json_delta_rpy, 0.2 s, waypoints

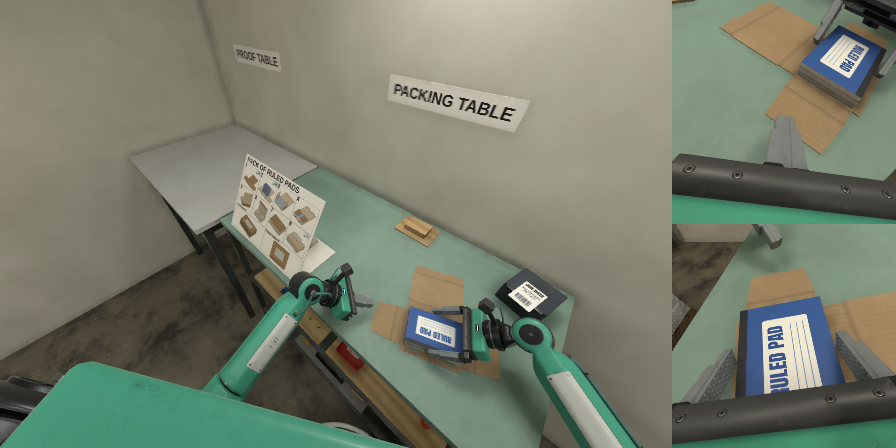R 451 -194 935, 13 81 -58, 99 -17 -1, 110. L 488 -6 949, 27 -77 -57, -94 -34 0, 0. Base. Camera 134 16 1592, 71 15 -69, 21 -98 0

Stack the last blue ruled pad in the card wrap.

{"right": {"position": {"x": 0.3, "y": 0.1, "z": 1.0}, "rotation": {"roll": -0.1, "pitch": 0.1, "yaw": 0.0}}, "left": {"position": {"x": 0.1, "y": 0.0, "z": -0.1}}}
